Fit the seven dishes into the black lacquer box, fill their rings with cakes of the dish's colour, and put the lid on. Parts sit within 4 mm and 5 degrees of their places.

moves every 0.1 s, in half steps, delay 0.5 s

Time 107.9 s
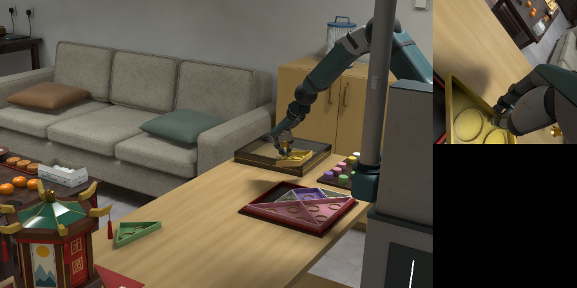C519 R561680735525597502417521552000t515539624i522553626m504554625e618564675

B429500500
B431500500
B435500499
B441500499
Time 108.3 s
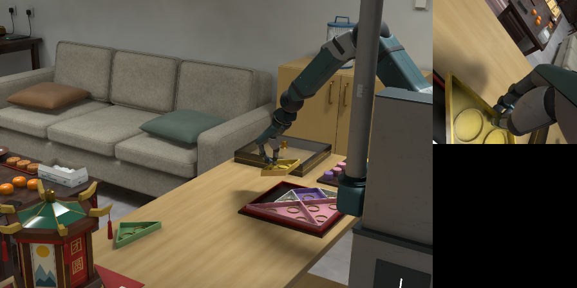C519 R546680712525597502417521552000t515539624i522553626m504554625e604564653

B449500500
B457500500
R502498502 B466500500
Rt501513495i498491496m500497499 B476500500
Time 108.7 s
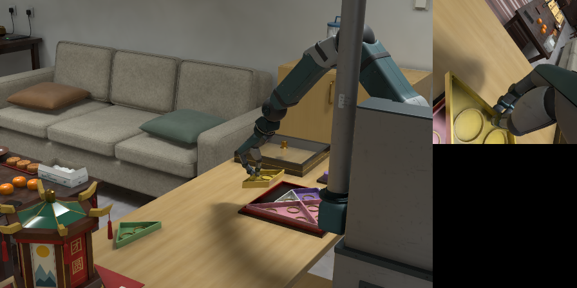C519 R530680688526597502417521552000t515539624i522553626m504554625e588564629

B487500500
hold
hold
hold
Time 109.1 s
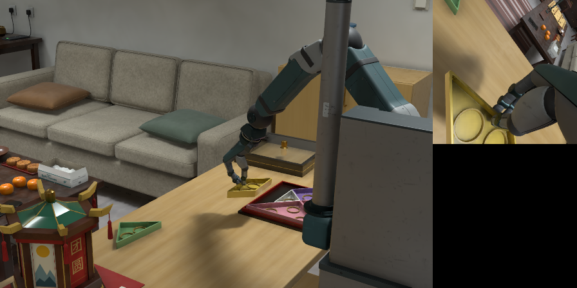C519 R519680671526597502418521553000t515539624i522553626m504554625e577564610

hold
hold
hold
R508498513
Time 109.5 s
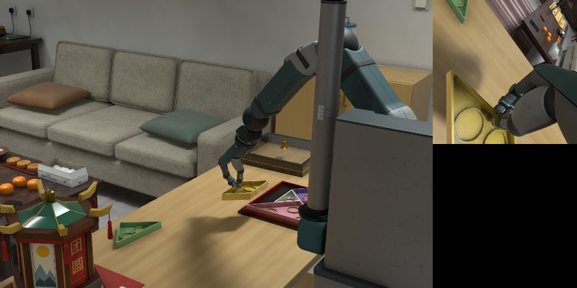C519 R517680667526597502418521553000t515539624i520553625m504554625e573564605

R516496530500502498500
R528494553500504496500
R541494572499506494500
R555496588499508494500
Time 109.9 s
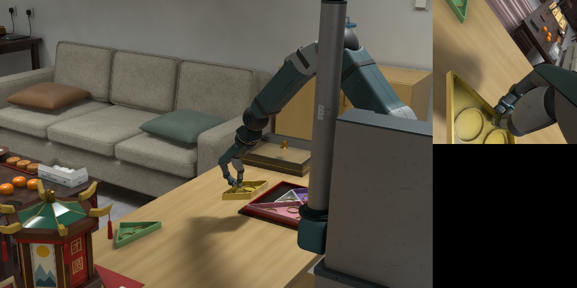C519 R517680667526597502418521553000t515539624i520553625m504554625e573564605

R563500595499508494500
R564514587499508494500
R557532572499506494500
R542550551500504496500
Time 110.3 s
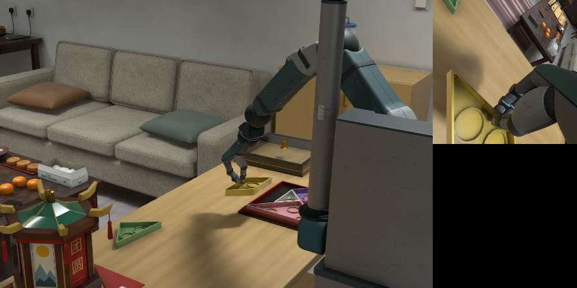C519 R521679675528596501419523554000t515540624i520553625m504554625e574565607

R528562533
R516558516
R507544505
R502522502
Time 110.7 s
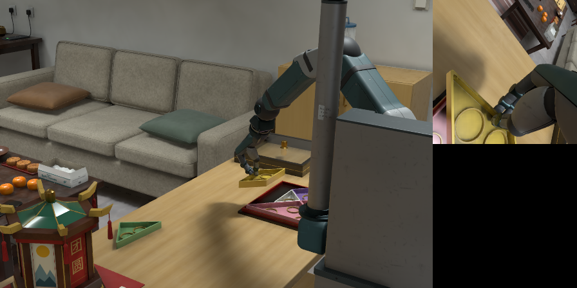C519 R532681693532595499423526559000t515540624i520553625m504554625e577571616

hold
Rt500512495m501496498
R502498500500500500500
hold
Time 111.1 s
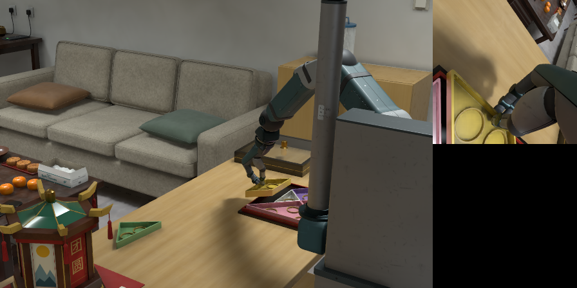C519 R537693699533594498425528560000t515540624i520553625m504554625e578580624

hold
R500506498502500500500
R500512498504498502500
R500518498
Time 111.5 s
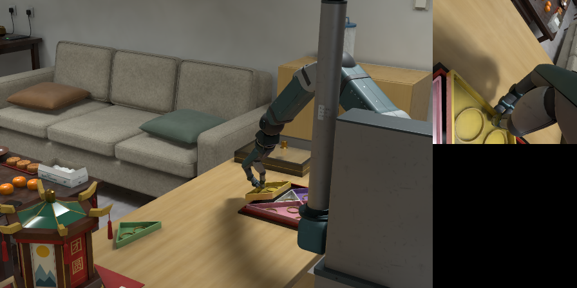C519 R537695699533594498425527560000t514539624i520553625m504554625e577582625

R500516500
R502514498
R502508498
R502506498
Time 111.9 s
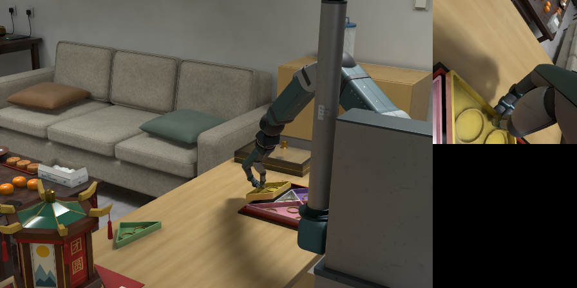C519 R537695699533594499424527560000t514539624i520553625m505554625e577582625

R502506500
R502510500
R500514500
hold
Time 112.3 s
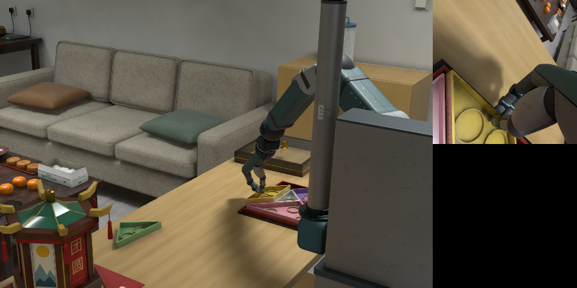C519 R537699698532595500424526560000t514539624i520553625m505554625e577583625

R500504498
R500500498
hold
hold
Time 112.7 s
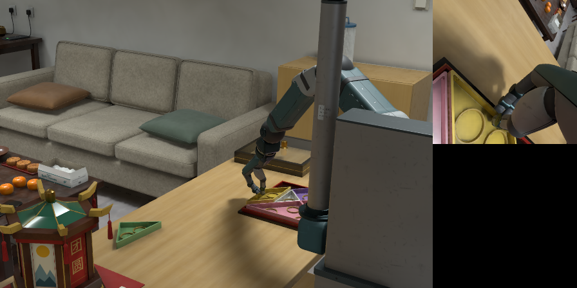C519 R538701698532595501424526560000t514539624i520553625m505554625e577584626

hold
R498500502
hold
hold
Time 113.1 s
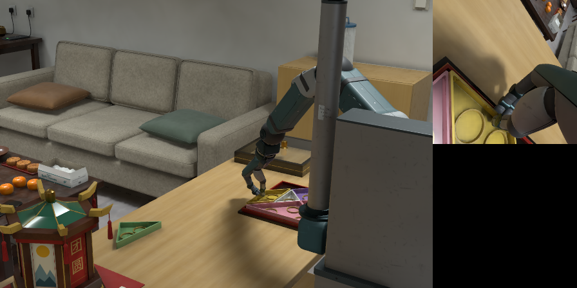C519 R537701698532595500424526560000t514539624i520552625m505554625e576585626

Rt502514496i500494498m500498500
hold
hold
R498500502500502502500
R498500502500504502500
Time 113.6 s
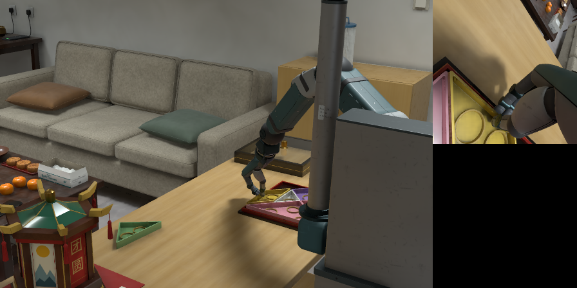C519 R537702698532595500424526560000t514538624i520552625m505553625e576585626

hold
hold
Rt501511496i500496498
Rt500504499i500499500m500499500
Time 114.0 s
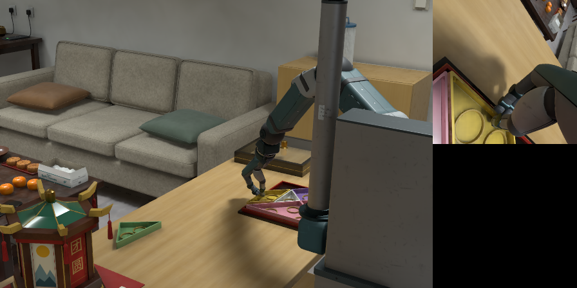C519 R537701698532595500424526560000t514539624i521552625m505554626e576585626

Rt500499500i500501500m500501500
Rt500497500i500503500m500503500
Rt500495500i500505500m500506500
Rt501495499i500509500m500507500
Rt501497500i500510501
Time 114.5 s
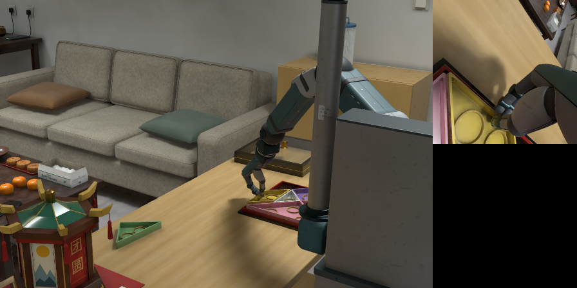C519 R537701699532595500425525561000t514538625i521552625m505554626e576585626

Rt501499500i500510501m500502500
R500498500t500501500i500502501
R500482500
R498462500
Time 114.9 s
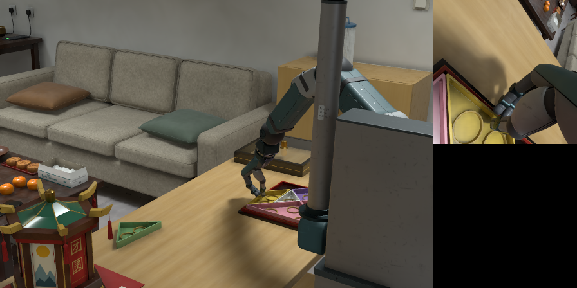C519 R537701699532595500425525561007t514534625i521554624m505558626e576585626

R489442505500498500500
R473434511502496500500
R446444524504492500500
R421460533504488502500
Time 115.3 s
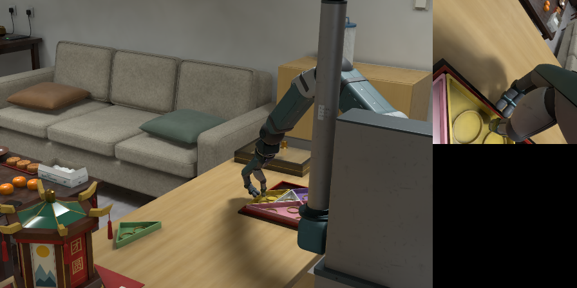C519 R537701699532595500425525561015t515532625i521563626m505561626e576585626

R400482538506484501500
R392498537506484501500
R393506533506484501500
R401508528506486501500
